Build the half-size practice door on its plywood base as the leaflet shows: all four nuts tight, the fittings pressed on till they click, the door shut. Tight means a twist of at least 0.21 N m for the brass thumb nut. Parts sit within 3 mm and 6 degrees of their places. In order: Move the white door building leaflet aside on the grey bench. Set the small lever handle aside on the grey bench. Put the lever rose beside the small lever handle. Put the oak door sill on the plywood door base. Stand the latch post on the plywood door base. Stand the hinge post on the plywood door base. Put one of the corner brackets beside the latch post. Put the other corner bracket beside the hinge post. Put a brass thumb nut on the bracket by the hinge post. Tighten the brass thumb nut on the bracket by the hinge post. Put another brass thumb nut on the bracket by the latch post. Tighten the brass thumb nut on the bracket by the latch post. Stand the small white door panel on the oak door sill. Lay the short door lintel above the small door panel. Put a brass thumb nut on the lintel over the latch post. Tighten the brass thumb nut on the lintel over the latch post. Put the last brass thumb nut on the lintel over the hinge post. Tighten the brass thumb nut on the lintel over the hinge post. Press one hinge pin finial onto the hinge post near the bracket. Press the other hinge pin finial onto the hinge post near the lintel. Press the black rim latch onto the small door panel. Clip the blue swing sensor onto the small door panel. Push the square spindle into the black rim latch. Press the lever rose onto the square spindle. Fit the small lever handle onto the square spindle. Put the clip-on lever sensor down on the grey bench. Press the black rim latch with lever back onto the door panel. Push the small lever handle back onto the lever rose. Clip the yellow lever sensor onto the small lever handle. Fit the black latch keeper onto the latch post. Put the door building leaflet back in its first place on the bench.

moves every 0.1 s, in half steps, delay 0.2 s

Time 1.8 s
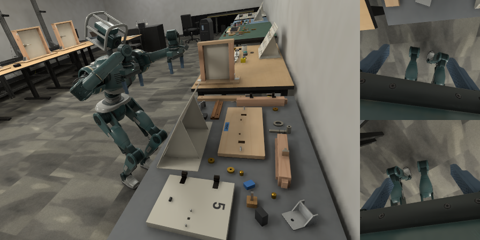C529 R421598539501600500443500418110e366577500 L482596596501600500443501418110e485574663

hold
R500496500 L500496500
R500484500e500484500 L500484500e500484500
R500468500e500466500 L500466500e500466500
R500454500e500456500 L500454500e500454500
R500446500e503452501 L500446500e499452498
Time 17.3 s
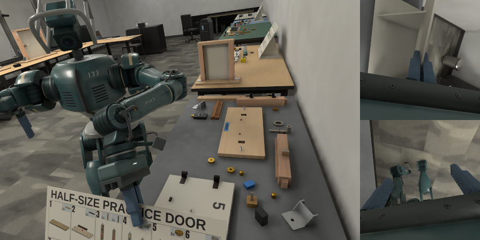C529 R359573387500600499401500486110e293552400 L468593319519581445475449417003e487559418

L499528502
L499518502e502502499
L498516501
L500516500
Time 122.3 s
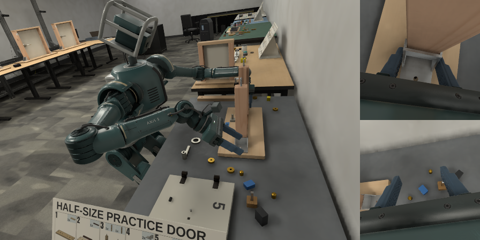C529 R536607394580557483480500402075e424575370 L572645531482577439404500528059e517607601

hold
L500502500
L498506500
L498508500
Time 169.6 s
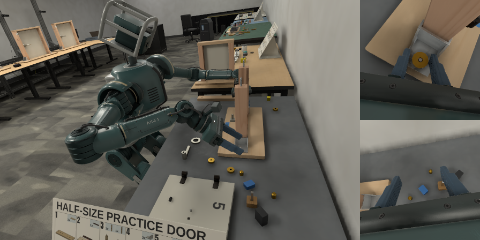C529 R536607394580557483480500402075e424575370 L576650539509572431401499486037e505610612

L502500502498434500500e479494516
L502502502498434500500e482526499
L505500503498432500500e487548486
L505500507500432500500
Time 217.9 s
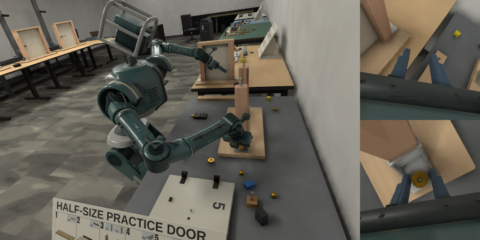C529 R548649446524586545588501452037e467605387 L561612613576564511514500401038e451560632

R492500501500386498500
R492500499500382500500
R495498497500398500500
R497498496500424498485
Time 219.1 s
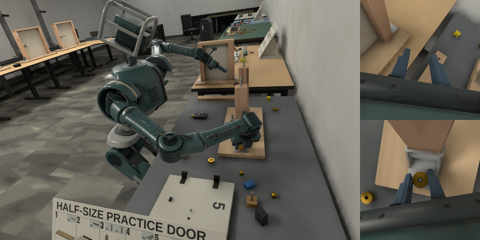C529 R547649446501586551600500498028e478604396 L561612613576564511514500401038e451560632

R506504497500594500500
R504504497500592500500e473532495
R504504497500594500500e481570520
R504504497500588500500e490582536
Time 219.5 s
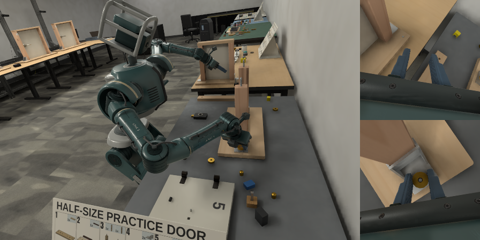C529 R549649446535586537572501431028e466604386 L561612613576564511514500401038e451559632

R502504498502574500500
R500504500502538500515
R498504502502488500509
R499504504502446500500e492476479
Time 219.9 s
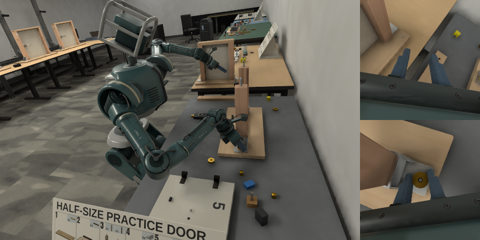C529 R549649445550586512522501402028e464617392 L561612613576564511514500401038e451560632

R499500504502420500500e500442467
R497498505502410500500e511432474
R496498503502408500500
R496500501500406498500
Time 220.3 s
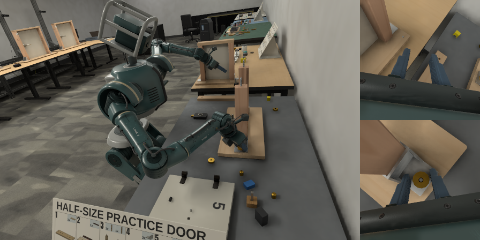C529 R549649446540586532561501420037e464611388 L561612613576564511514500401038e451560632

R494500503500400498500
R494498503502394500500
R494498503502386500500
R492500501500382498500
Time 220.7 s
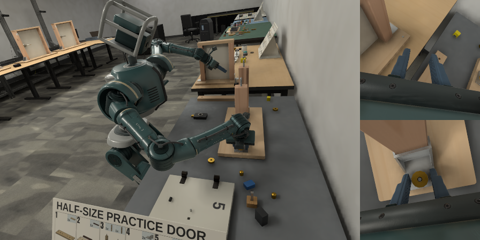C529 R548649446510586550598501480037e470606390 L561612613576564511514500401038e451559632

R491500498500390498500
R495500495500412500500
R497500496500450500485
R500500500498504498500e499496492
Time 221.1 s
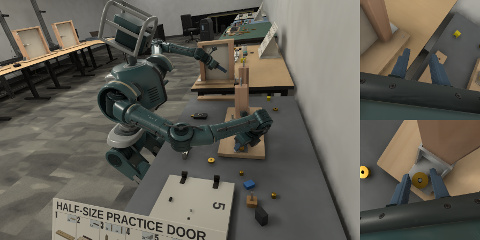C529 R546649446470585542582500558037e487602407 L561612613576564511514500401038e451559632

R504502499498552498500e466510447
R507502503498590498500
R508502501498612500500
R508502501500618500492e414524418
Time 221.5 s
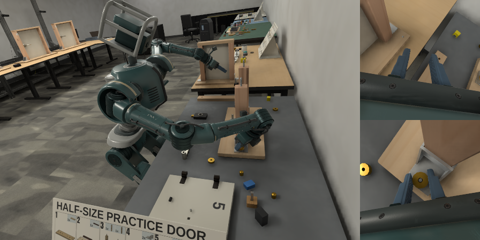C529 R546649446475586545588500548029e488601407 L561612613576564511514500401038e451560632

R508502499500616500500e421514433
R508502497500606500500e436506451
R506502497500600500500
R504502497500598500500e465524486
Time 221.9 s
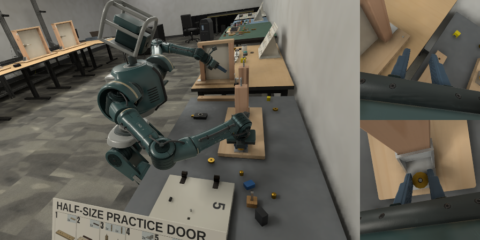C529 R548649446517586548594501466028e471605391 L561612613576564511514500401038e451560632

R504502497500598500500e474560513
R501502496502592500500e486582537
R501502496502578500500e497566539
R500502498502556500500
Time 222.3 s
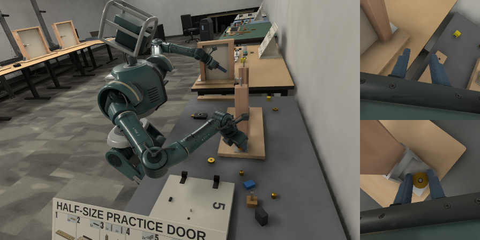C529 R549649445545586524547501412028e464611388 L561612613576565511514500401038e451560632

R500502500502528500500
hold
hold
R498502502502476500515
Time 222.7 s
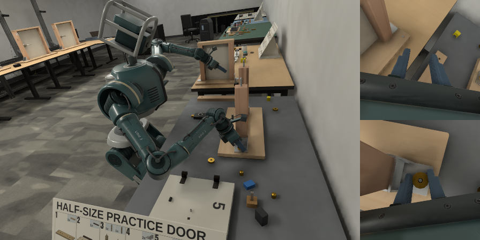C529 R549649444551586509515501401028e464620394 L561612613576564511514500401038e451560632

R497502505502448500509
R497502507500426500500e496452466
R499500504500412500500e507428462
R496500501502406500500e516440479
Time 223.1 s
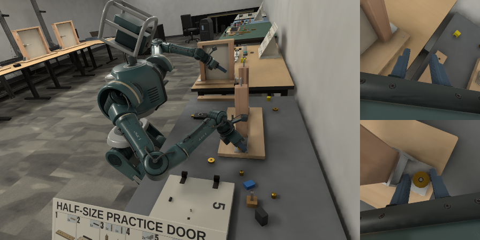C529 R549649445547586521540501408037e463619392 L561612613576564511514500401038e451560632

R496498503502404500500
R496498503502404500500
R494498503500396500500
R492500501500388498500
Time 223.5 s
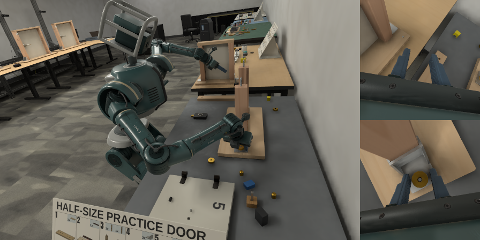C529 R548649446522586546589501455037e466608388 L561612613576564511514500401038e451560632

R492500501502384498500
R494500499500384500500
R495498497500404500500
R497498496500432498485
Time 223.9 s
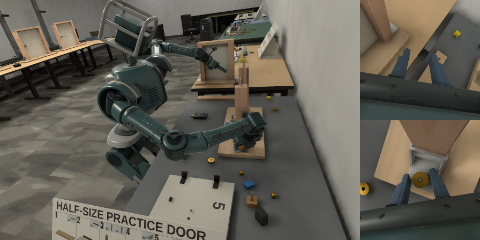C529 R547649446482586548594500535037e481605400 L561612613576564511514500401038e451560632

R499500496498482498500
R502502500498532500500e480506469
R505502503498578498500
R507502503498606500500
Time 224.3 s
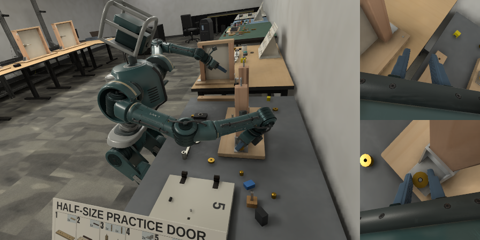C529 R546649446467586539577501564029e491600412 L561612613576564511514500401038e451560632

R508504501500616500492e415528416
R508504499500616500500e418518428
R508504499500610500500e429510444
R506504497500602500500e444508461
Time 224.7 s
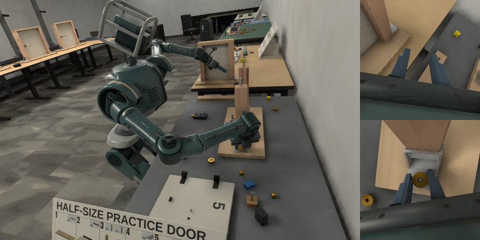C529 R547649446503586551600501494028e477606396 L561612613576564511514500401038e451560632

R506504497500598500500e458526483
R504504497500600500500e470562512
R504502497500600500500e483586538
R502502498502588500500
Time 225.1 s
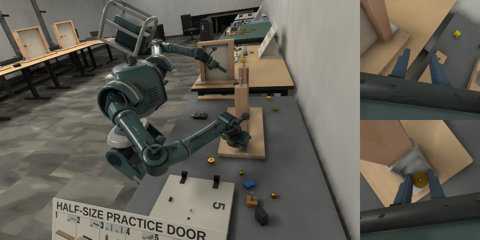C529 R549649446537586535568501427028e465609388 L561612613576564511514500401038e451560632

R502502498502564500515
R500502500502512500509
R499502504502464500500
R499500504502430500500e494456467
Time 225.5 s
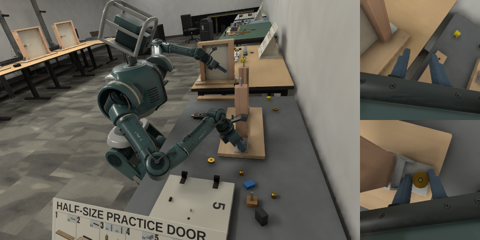C529 R549649445550586511521501402036e464621394 L561612613576564511514500401038e451560632

R497500505500412500500e507430462
R496500503500406500500e518440478
R496500503502404500500
R494498503502402500500
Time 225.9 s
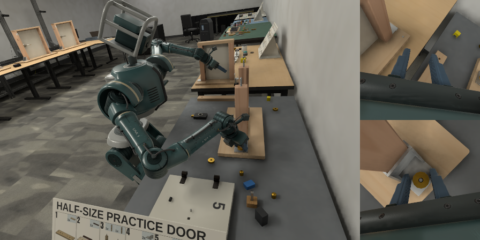C529 R549649446537586535568501426037e464613389 L561612613576564511514500401038e451560632

R494500503502396500500
R494500503502390498500
R492498501502384498500
R491498498500384498500
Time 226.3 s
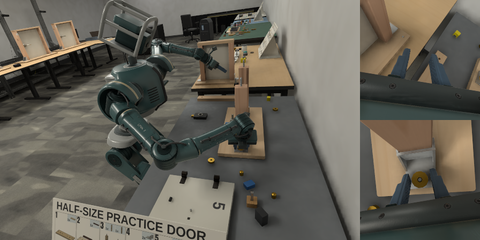C529 R548649446503586551600501492037e473608393 L561612613576564511514500401038e451560632

R495500497500402498500
R497500496498430500485
R497500496498482500500
R502502500498534498500e477506464
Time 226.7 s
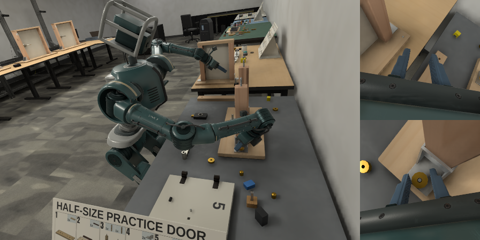C529 R546649446467586540577500564036e489602410 L561612613576564511514500401038e451560632

R507502503500578498500
R509502502500606498500
R508502501500618500492
R508502499500618500500e416522428
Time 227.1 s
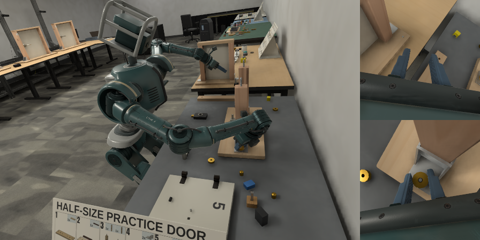C529 R547649446481586548593501536028e486603405 L561612613576564511514500401038e451560632

R508502499500610500500
R506502497500604500500
R506504497500602500500e457530486
R504504497500602500500e471566518
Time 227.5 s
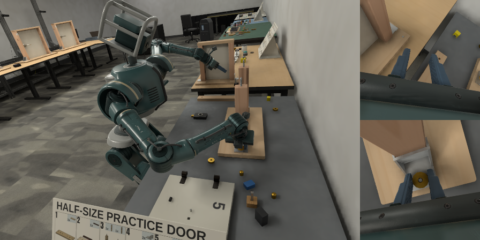C529 R548649446522586546589501455028e469608391 L561612613576564511514500401038e451560632

R504502497500598500500e484586544
R501502496502584500500
R500502498502564500500
R500502500502534500500
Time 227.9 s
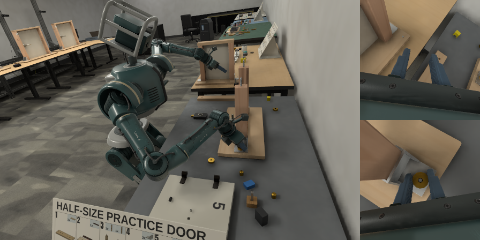C529 R549649445548586519536500407028e463619393 L561612613576565511514500401038e451560632

hold
hold
R498502502502476500514
R497502505502448500509
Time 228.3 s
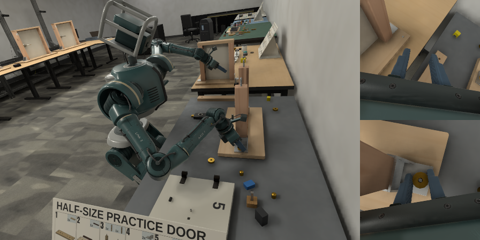C529 R549649444551586508515501401028e464623396 L561612613576564511514500401038e451559632

R497502507500424500500e494462467
R499500504500408500500e509434462
R498500502502402500500e522434474
R496498501502402500500
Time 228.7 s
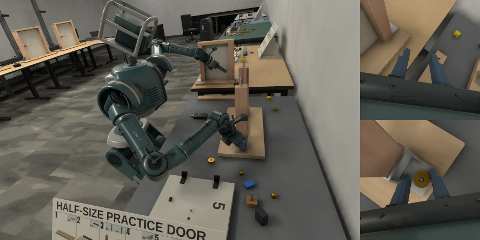C529 R549649446543586528555500416037e462619392 L561612613576564511514500401038e451560632

R494498503502398500500
R494500503502392500500
R494498501500388498500
R492498499500384498500
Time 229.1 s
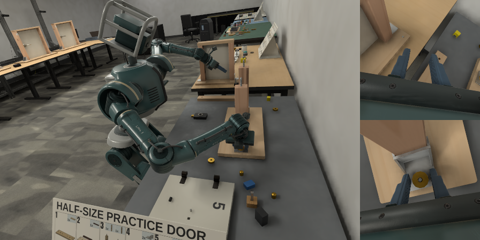C529 R548649446511586550597501476037e469610391 L561612613576564511514500401038e451560632

R493500497500386500500
R495500497500408500500
R496498499500440498485
R500500498498492498500
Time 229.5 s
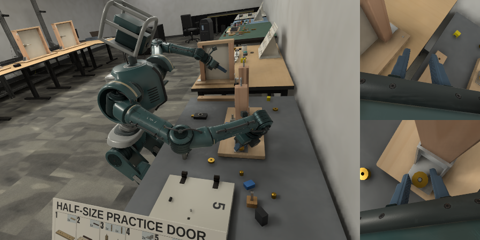C529 R547649446471585543583500555037e487604407 L561612613576564511514500401038e451560632

R502502500498544500500e472512460
R507504503498586500500
R509504502498610500500
R508504501500618500492e414532418
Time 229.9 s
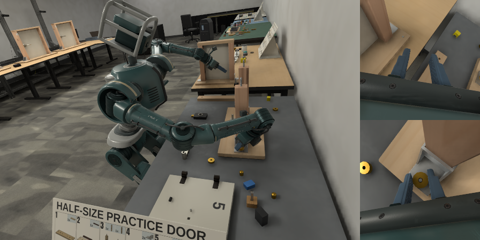C529 R546649446474586544586501550028e489603409 L561612613576564511514500401038e451560632

R508504499500616500500
R508504497500610500500
R506504497500604500500
R504504497500602500500e458540493
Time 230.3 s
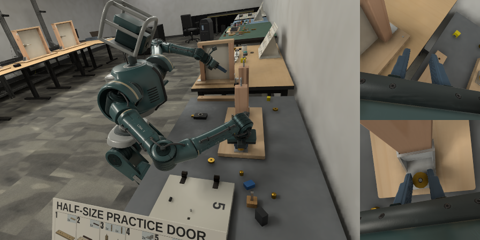C529 R548649446515586549595501469028e472609393 L561612613576564511514500401038e451560632

R504504497500606500500e471580530
R503504495500600500500e485588550
R501504496502582500500
R500502498502556500500
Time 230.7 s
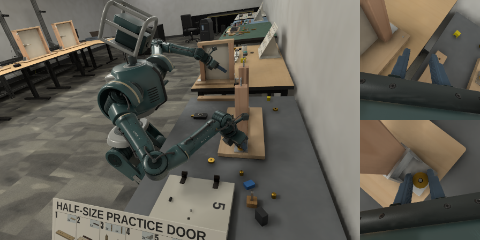C529 R549649445545586524547500412028e463618392 L561612613576564511514500401038e451560632

R498502500502528500500
hold
hold
R498502502502476500514
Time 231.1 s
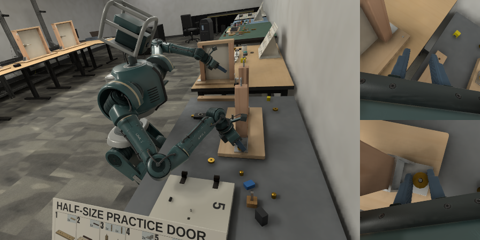C529 R549649444551586508515500401028e463625398 L561612613576564511514500401038e451560632

R497502505502448500509
R497502507502420500500
R497500507502400500500e509438462
R497500505502394500500e526422467
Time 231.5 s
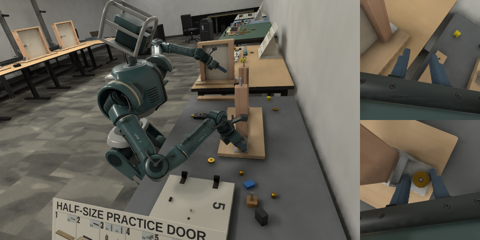C529 R549649445547586521540501408037e462624396 L561612613576564511514500401038e451560632

R496498499500398500500
R494498501500396500500
R492500503502392500500
R492500501502388500500
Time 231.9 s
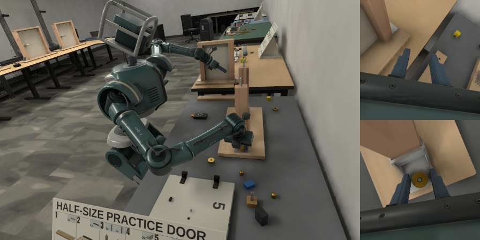C529 R548649446519586547592501462037e467612391 L561612613576564511514500401038e451559632

R492500499502384498500
R493498497500396498500
R495498497500420498500
R497500496500450500486
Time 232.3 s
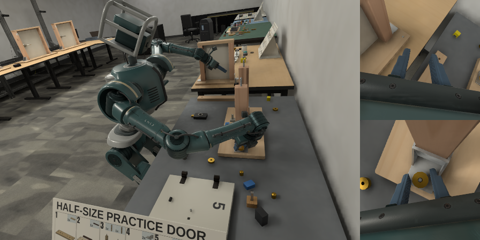C529 R547649446478585547590500543037e483607404 L561612613576564511514500401038e451559632

R500502498498478500500
R502500500498494498500
R500500500
hold
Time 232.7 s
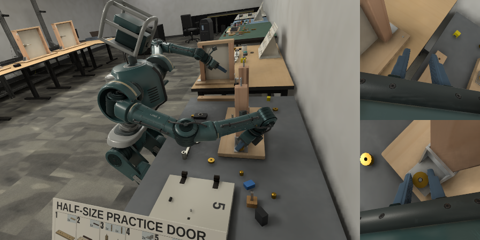C529 R546649446464586537573501569029e491602414 L561612613576564511514500401038e451560632

R500500500500500500494
R502500500500512500500
R502500502500530500500e480506471
R504500501500556500500
R505502503500580500500
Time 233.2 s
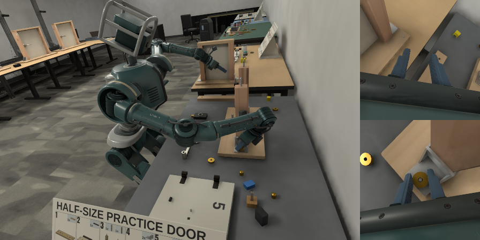C529 R546649446466586538575500567028e491602413 L561612613576564511514500401038e451559632

R507502503500594500500
R506502501500596500500e427528434
R506502501500598500500
R506502499500598500500
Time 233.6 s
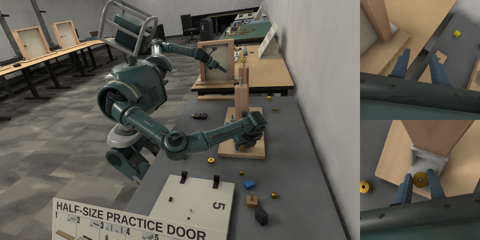C529 R547649446490586550598500519028e480608400 L561612613576564511514500401038e451559632

R506502497500600502500
R505502495500600502500
R503500495502588502500
R502500498502568502500
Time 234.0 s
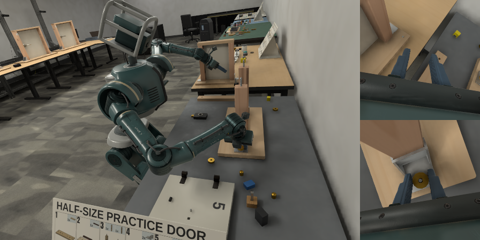C529 R548649446526586544586500449030e466612390 L561612613576564511514500401038e451560632

R502500498502546502500
hold
R500500500500506502500
hold
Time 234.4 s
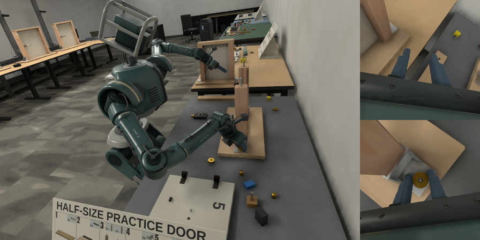C529 R549649445545585527550500414030e463614389 L561612613576564511514500401038e451560632

hold
R500500500500520500500
R500500498500536500500
R500500498500528500500
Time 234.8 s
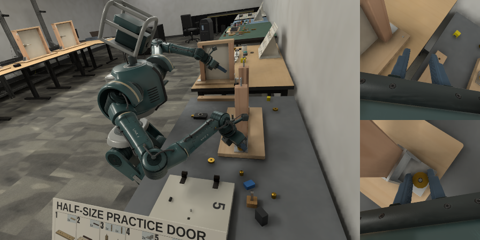C529 R549649445545586526548501412029e463614389 L561612613576564511514500401038e451560632

hold
hold
hold
R500500500502520502500
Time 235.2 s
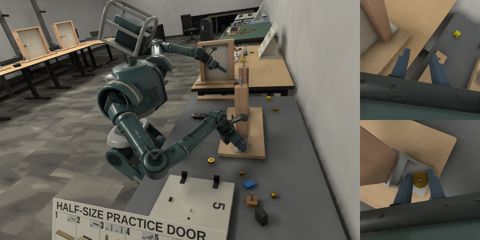C529 R549649445549586517532500405028e463615390 L561612613576564511514500401038e451560632

R500500498502536502500
R500500498500530500500
hold
hold
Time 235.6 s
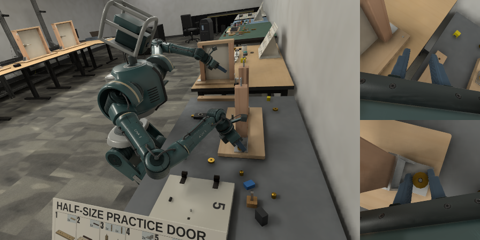C529 R549649444551586510518501402029e464616391 L561612613576564511514500401038e451560632

hold
R500500500500502502514
R500500500500502502509
hold
hold
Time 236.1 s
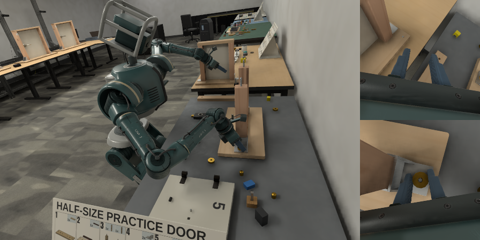C529 R549649444551586509516501401029e465616392 L561612613576564511514500401038e451560632

R496492501
R487480498e496486489
R479464496
R472452493
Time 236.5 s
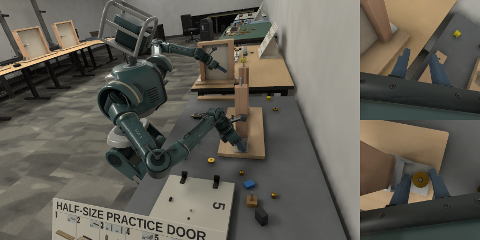C529 R549648445550586509515501401038e465616392 L561612613576564511514500401038e451560632

R471450495
R477460496
R487476498
R496490499
